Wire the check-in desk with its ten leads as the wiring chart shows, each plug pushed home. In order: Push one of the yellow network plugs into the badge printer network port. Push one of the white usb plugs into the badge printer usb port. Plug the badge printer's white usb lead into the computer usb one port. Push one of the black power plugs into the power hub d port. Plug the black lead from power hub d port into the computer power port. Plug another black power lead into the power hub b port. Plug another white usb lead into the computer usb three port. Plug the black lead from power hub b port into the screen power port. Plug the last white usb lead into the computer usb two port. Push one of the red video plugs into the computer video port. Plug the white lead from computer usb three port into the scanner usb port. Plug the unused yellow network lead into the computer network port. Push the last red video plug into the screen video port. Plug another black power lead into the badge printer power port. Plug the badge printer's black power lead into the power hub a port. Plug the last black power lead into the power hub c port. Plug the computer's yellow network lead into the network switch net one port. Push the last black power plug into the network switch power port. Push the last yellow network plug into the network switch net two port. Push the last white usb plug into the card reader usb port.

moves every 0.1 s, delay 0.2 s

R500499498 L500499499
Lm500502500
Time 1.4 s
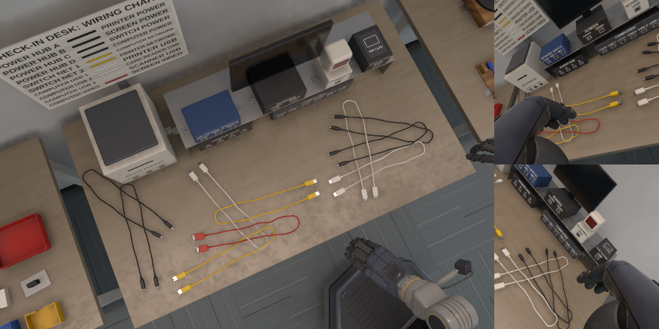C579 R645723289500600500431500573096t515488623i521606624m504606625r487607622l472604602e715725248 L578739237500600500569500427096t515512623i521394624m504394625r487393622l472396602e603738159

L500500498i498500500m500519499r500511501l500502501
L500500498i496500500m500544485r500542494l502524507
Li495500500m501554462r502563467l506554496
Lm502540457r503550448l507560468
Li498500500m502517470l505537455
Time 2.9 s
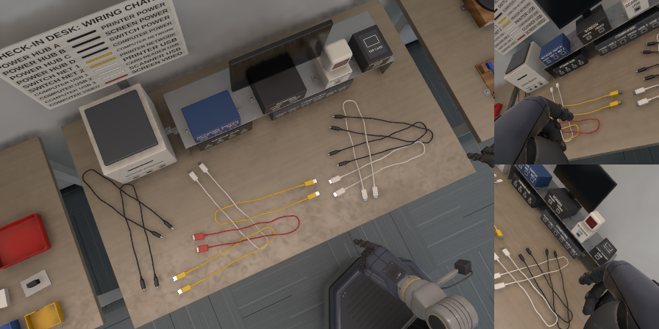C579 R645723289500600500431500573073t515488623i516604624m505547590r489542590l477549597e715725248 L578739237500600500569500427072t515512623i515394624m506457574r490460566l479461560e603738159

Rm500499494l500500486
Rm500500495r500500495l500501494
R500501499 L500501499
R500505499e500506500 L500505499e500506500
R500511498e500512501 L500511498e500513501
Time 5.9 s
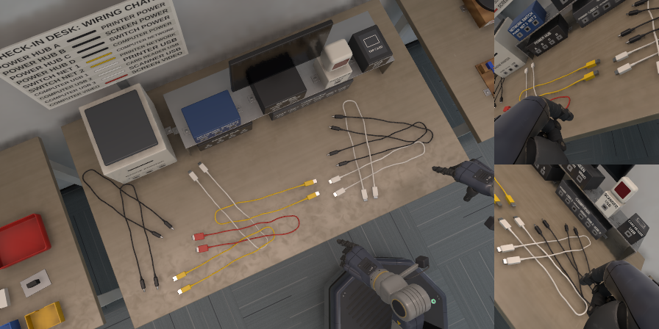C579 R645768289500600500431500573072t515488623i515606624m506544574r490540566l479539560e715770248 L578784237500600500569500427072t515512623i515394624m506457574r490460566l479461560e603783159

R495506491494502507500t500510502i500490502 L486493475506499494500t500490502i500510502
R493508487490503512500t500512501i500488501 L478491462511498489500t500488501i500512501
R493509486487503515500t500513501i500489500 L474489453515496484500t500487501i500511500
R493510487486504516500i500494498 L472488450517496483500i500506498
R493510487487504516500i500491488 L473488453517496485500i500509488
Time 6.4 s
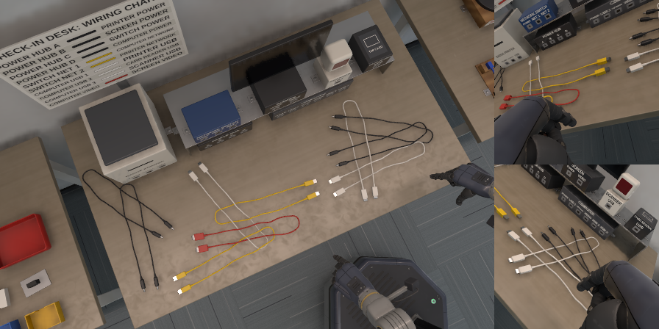C579 R642771284483597485434500575053t515500626i515592626m506544574r490540566l479539560e710776237 L570780222516597516571499430053t515500626i515408626m506457574r490460566l479461560e606785147

R494508489490503513500t500501497i501488482e470515467 L480490463512497489500t500499497i501512482
R495506492494502508500t500505493i501490485e473510477 L487493475507499494500t500495493i501510485
R497504495497501503500t500510485i501491493 L494496488t500490485i501509493
R500501498499500501500t501510484i501490499 L499499496501500499500t501490484i501510499
Rt500510489i500495500 Lt501490489i501505500
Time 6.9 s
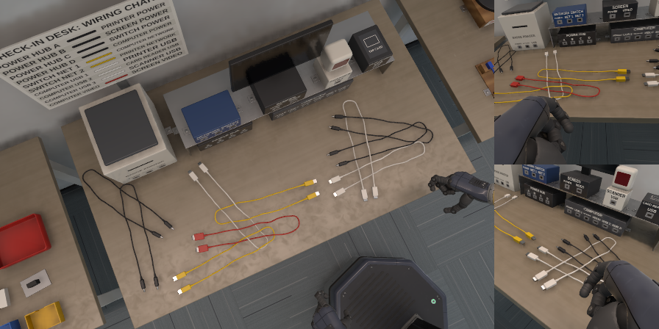C579 R638775278463588471438500579034t516510618i516575608m506544574r490540566l479539560e697783222 L561775206531588535574501433034t516490618i516425608m506457574r490460566l479461560e611784142

Rt501510495i500496500 Lt501490495i500504500
Ri500499500 Lt500493499i500501500
Rt500504498i501491497m500500499r500500499l500500499 Lt500496498i501509497m500500499r500500499l500500499
Rt500498500i500499500m500500501r500501500 Lt500502500i500501500m500500501r500499500
R501499498t501502500m500500501 Lt501498500m500500501
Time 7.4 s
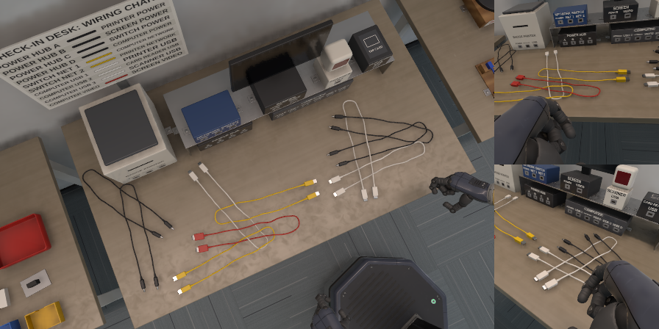C579 R638775278463588471438500579016t517524606i517567607m506544574r490540566l478539560e697783222 L561775206531588536574501433016t517476607i517433607m506457574r490460566l478461560e611784142

Rt501507498i501495498m500500499r500500499 Lt501493498i501505498m500500499r500500499
Rt500502500i500501500m500500499r500499500l501500501 Lt500498500i500499500m500499500r500501500l501500501
R500500499t500500501m500500501 Lt500499500m500500501
Rm500500501r500500501 Lm500500501r500500501
B501501499
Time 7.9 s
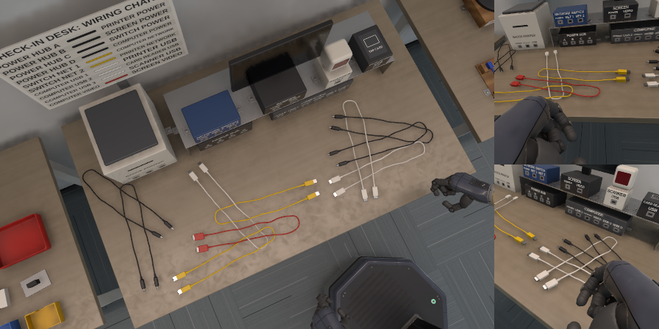C579 R638775278463588471438500579013t517526606i518566607m506543574r490540566l479539560e697783222 L561775206531588535574501433013t517474606i518434607m506456574r490460566l479461560e611784142

B505506497
B511512494
B518518491
B524524488
B528530485
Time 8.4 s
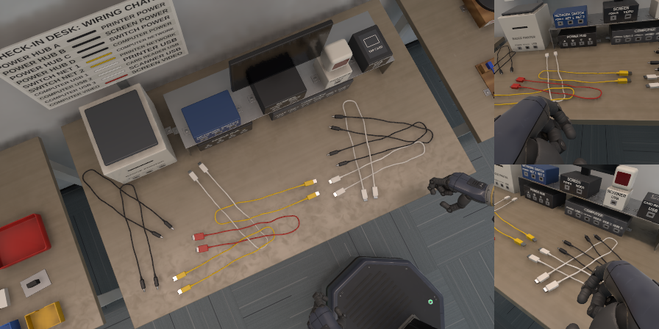C579 R634775278462588472440499580014t517526607i517567608m506544574r490540567l479539560e692783221 L556775207531588535573501432014t517473606i517433608m506457574r490460566l479461560e604784143

B533534482
B537538480
B541541478
B543544476
B546547475
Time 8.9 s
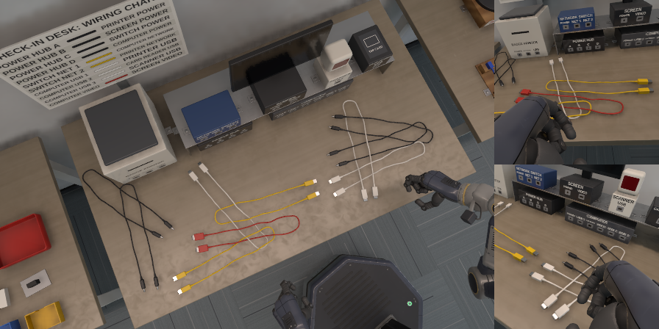C579 R614775281460588475445500584014t517526607i517567608m506544574r490540567l479539560e668783220 L531775216534588533568501427014t517473606i517433608m506457574r490460566l479461560e575784148

B547548475
B548549474
B548549474
B547548475
B545546476
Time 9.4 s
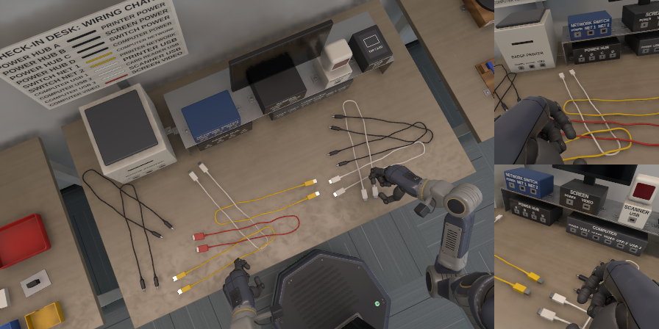C579 R588775286458588479454500589014t517526607i517567608m506544574r490540567l479539560e636783220 L499775230537588529561501420014t517473606i517433608m506457574r490460566l479461560e536784158

B543544477
B540541478
B536537480
B532532483
B527527486
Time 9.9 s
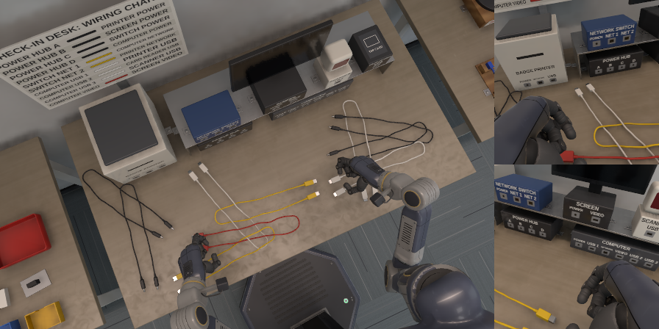C579 R565775293457588482462500592014t517526607i517567608m506544574r490540567l479539560e607783223 L471775245540588526553500415014t517473606i517433608m506457574r490460566l479461560e503784170

B521522488
B515517491
B510511495
B504504498
hold
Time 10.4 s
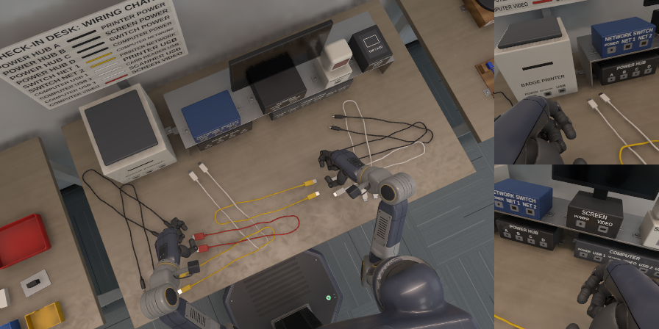C579 R555775297456588484466500594014t517526607i517567608m506544574r490540567l479539560e594783225 L459775253541588524550500413014t517473606i517433608m506457574r490460566l479461560e488784176

hold
hold
hold
hold
hold
